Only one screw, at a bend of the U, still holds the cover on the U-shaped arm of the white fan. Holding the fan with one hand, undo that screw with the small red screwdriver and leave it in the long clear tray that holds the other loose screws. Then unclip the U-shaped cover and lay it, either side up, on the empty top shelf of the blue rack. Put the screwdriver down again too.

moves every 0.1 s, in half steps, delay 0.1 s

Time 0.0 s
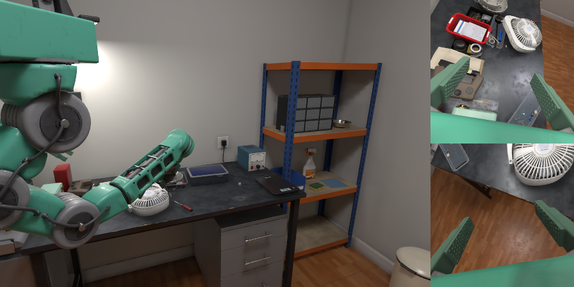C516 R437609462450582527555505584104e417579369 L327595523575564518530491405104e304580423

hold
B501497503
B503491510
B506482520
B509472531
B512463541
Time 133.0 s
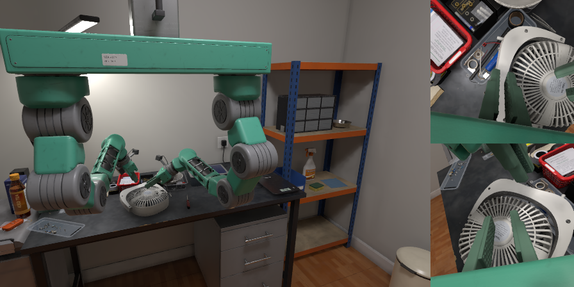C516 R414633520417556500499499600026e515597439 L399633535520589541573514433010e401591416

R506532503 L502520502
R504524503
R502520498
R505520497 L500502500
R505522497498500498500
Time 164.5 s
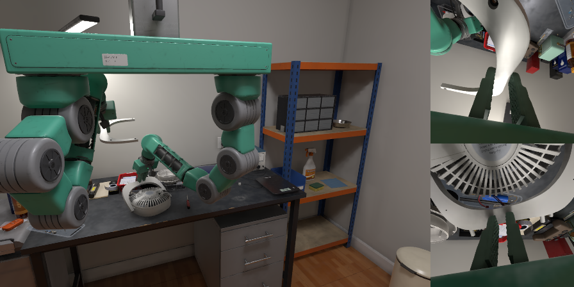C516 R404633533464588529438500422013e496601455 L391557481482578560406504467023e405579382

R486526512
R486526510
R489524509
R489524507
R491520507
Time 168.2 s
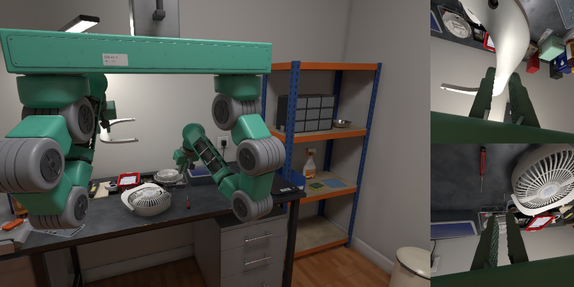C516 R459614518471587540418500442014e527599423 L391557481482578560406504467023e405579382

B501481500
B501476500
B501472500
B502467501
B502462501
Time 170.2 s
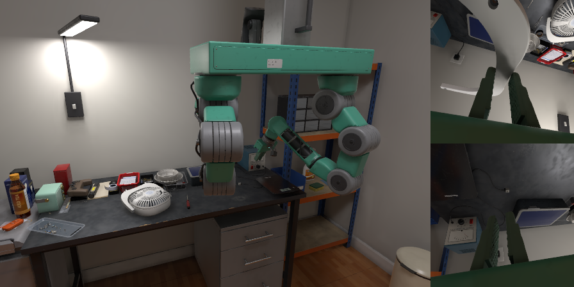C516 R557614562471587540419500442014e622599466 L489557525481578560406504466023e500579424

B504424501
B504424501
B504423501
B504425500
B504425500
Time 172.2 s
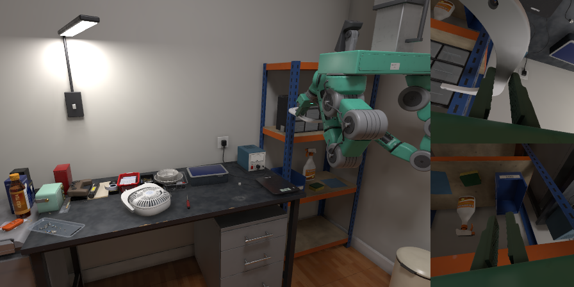C516 R679614619471587540419500441014e747599524 L612557581481578559406504465023e626579481

B499476500
B499480500
B499485500
B500490500
B500494500
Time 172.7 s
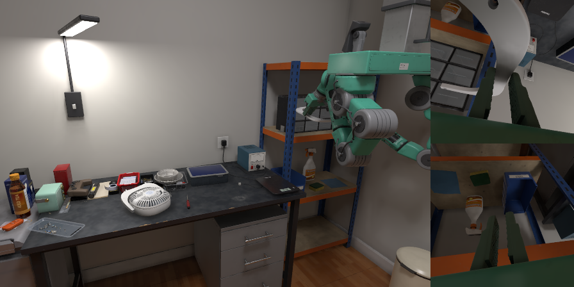C516 R690614623471587540419500441014e759599529 L623557585481578559406504465023e638579486

hold
hold
hold
hold
hold
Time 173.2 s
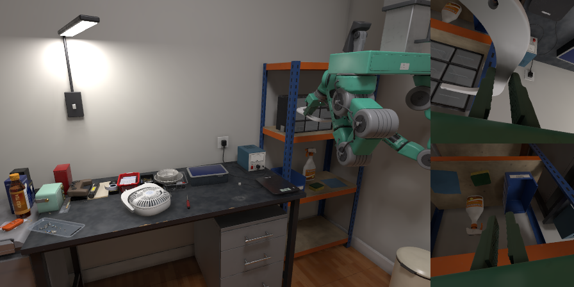C516 R690614623471587540419500441014e760599529 L623557585481578559406504465023e639579486

hold
R500496500 L500496500
R500490500e500490500 L500490500e500490500
R500482500e500480500 L500482500e500480498
R500474500e500472498 L500474500e500472498
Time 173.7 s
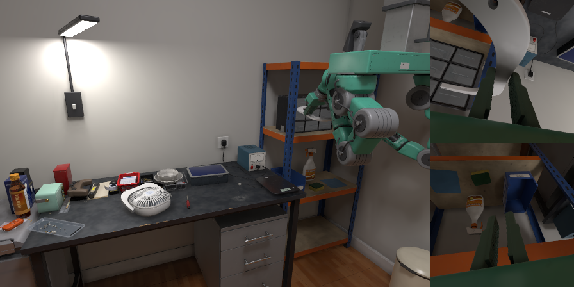C516 R690613623471587540419500441014e760598529 L623556586481578559406504465023e639579486

R500468500e500466500 L500468500e500468500
R500460500e500458500 L500460500e500460500
R500454500e500454500 L500454500e500454500
R500448500e500452502 L500448500e499450504
R500442500e497452504 L500442500e499448508
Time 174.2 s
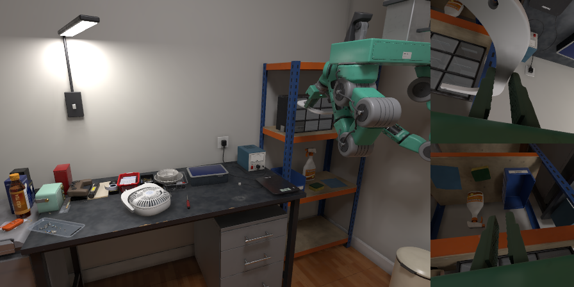C516 R690603623471587540419500441014e760589529 L623546585481578559406504465023e639569486

R500442500e497452504 L500442500e499448506
R500446500e498450502 L500444500e499448504
R500454500e500452500 L500454500e500452500
R500456500e500452500 L500456500e500454498
R500456500e500452500 L500456500e500454498
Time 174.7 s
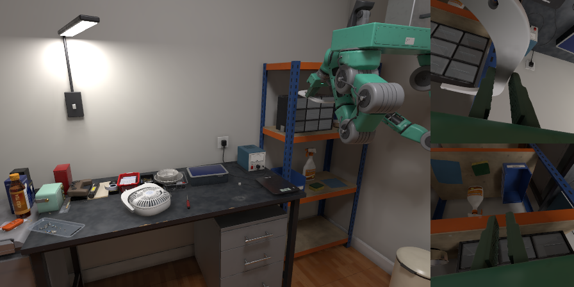C516 R690589623471587540419500441014e760576530 L623532585481578559406504465023e639556488

R500454500e500452500 L500454500e500454500
R500454500e500454500 L500454500e500454500
R500452500e500454500 L500452500e500452502
R500454500e500454500 L500454500e500454500
R500452500e500454500 L500452500e500454500
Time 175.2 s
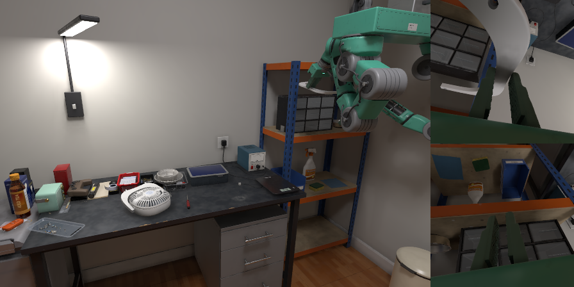C516 R690577623471587540419500441014e760564530 L623520585481578559406504465023e639544487

R500456500e500454500 L500456500e500456500
R500454500e500454500 L500454500e500454500
R500452500e500454500 L500452500e500452500
R500454500e500454500 L500454500e500454500
R500454500e500454500 L500454500e500454500
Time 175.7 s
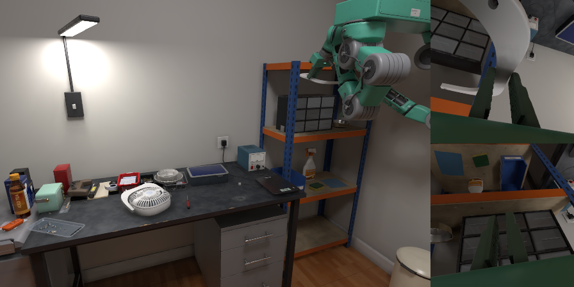C516 R690565623471587540419500441014e760553530 L623508585481578559406504465023e639532487

R500458500e500454500 L500456500e500456498
R500456500e500454500 L500456500e500454500
R500456500e500454500 L500456500e500456500
R500452500e500454500 L500452500e500454502
R500454500e500454500 L500454500e500454500
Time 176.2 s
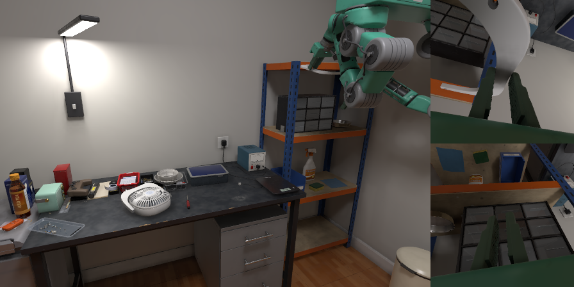C516 R690553623471587540419500441014e760541530 L623496585481578559406504465023e639521487

R500456500e500454500 L500456500e500454498
R500454500e500454500 L500454500e500454500
R500454500e500454500 L500454500e500454500
R500454500e500454500 L500454500e500454500
R500454500e500454500 L500454500e500454500
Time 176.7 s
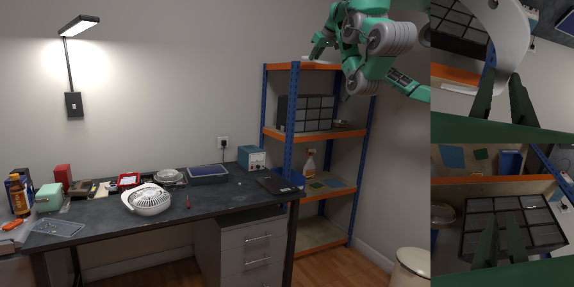C516 R690542623471587540419500441014e760529530 L623484585481578559406504465023e639509487

R500452500e500454500 L500452500e500454502
R500456500e500454500 L500456500e500456500
R500458500e500456500 L500458500e500456498
R500462500e500456498 L500460500e501458496
R500468502e503456496 L500466500e501460492
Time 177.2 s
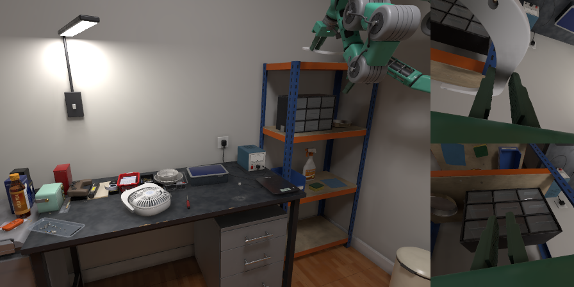C516 R690530623471587540419500441014e760517530 L623473585481578559406504465023e639497487

R500476500e503466496 L500474500e501470494
R500484500e502480498 L500484500e500482498
R500490500e500492500 L500492500e500492500
hold
R500498500
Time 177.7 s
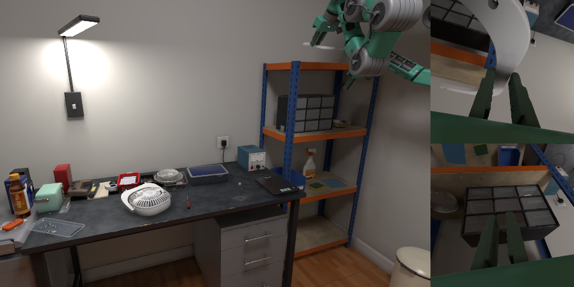C516 R690525623471587540419500441014e760510529 L623468585481578559406504465023e639491486

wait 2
L499500522498500500500e498500530
L499502548496500499500e495502562
L499502577494500497500e495502596
L499504593492500497500e494500614
L498502603492500497500e493492620
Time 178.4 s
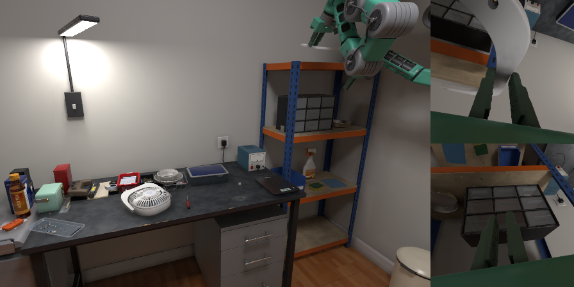C516 R690525623471587540419500441014e760510529 L623469594482580557406503465023e638491497

L499502607492500499500e493484612
L499504609492502499500
L499504611492502497500
L499504611492500497500
L499504611492500497500
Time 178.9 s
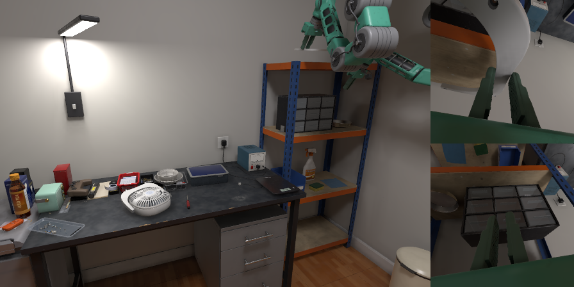C516 R690525623471587540419500441014e760509529 L623470621484585550406502465023e637485525

L499512611492500499500
L497518611494500499500
L499526609496502499500
L499532607498502498500
L499534595498500500500
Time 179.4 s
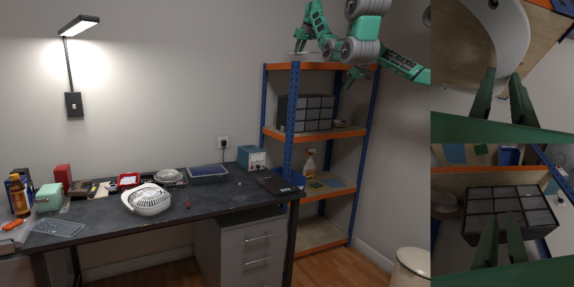C516 R690525623471587540419500441014e760509529 L622474649485589543406501465023e636475547

L497532576
L500532546500500500500
L499536522
L499532506
L500524502
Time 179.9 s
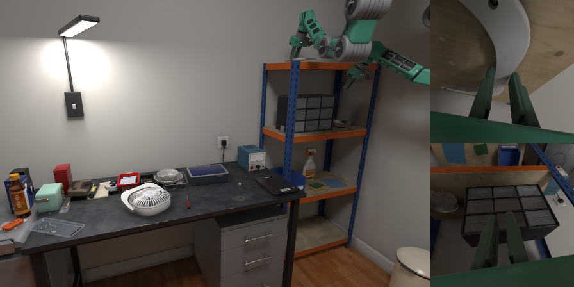C516 R690525623471587540419500441014e760509529 L622482665486590542406501465023e635471557

hold
L500502500
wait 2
L500500500500500500515
hold
L500498500
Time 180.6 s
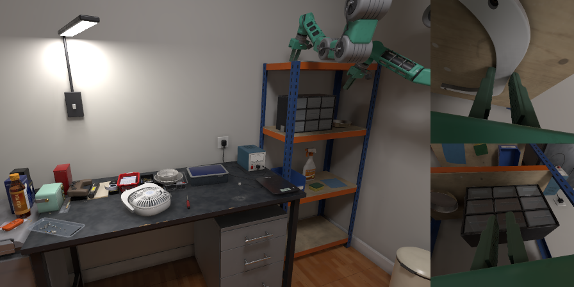C516 R690525623471587540419500441014e760509529 L622485665486590542406501465023e635473556

hold
hold
hold
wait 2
L503476496
L503454490
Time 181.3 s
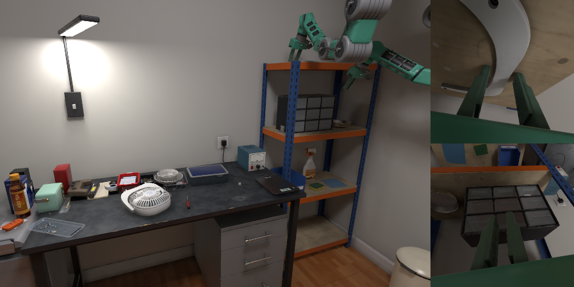C516 R690525623471587540419500441014e760509529 L622485665486590542406501465038e635473556

L507440477502500500500
L509450461502500500500
L518460432504500501500
L521466404506500503500
L524472386506500503500e513536421
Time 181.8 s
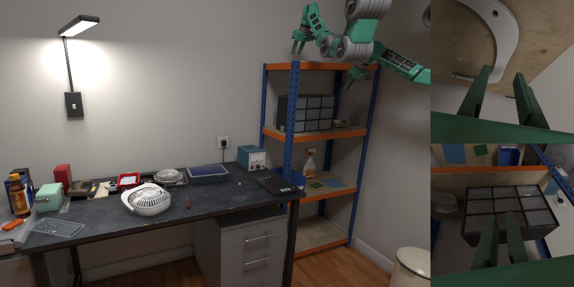C516 R690525623471587540419500441014e760509529 L624472657486589544406502465038e636471552

Re500504502 L524472384506500503500e512542427
Re500500500 L524472386506500503500e511542435
Re500494498 L523470390506500503500e509534437
Re502494498 L519478410e507522448
L515484433502500500500
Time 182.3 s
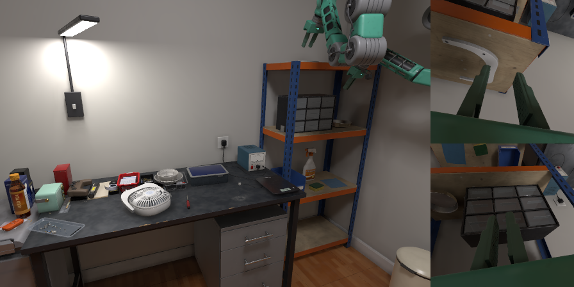C516 R690525623471587540419500441014e760510529 L630465629483585550406502466038e639481534

L509494465
hold
hold
hold
hold
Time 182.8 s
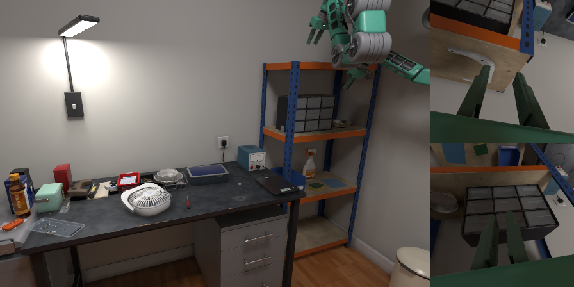C516 R690525623471587540419500441014e760509529 L632463620483585551406502466038e640483528

hold
hold
hold
hold
hold
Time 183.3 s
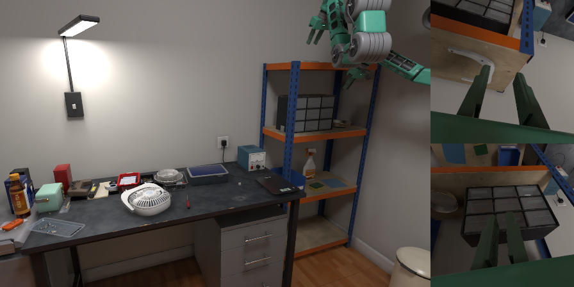C516 R690525623471587540419500441014e760509529 L632463620483585551406502466038e640483528

hold
hold
hold
hold
hold
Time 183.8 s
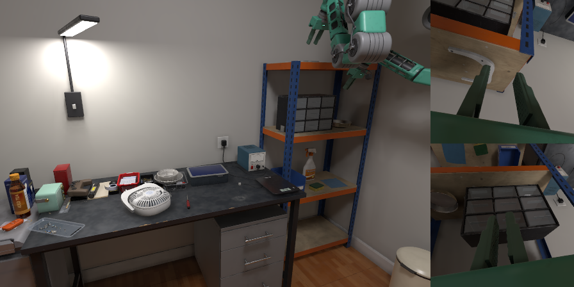C516 R690525623471587540419500441014e760509529 L632463620483585551406502466038e640483528

done
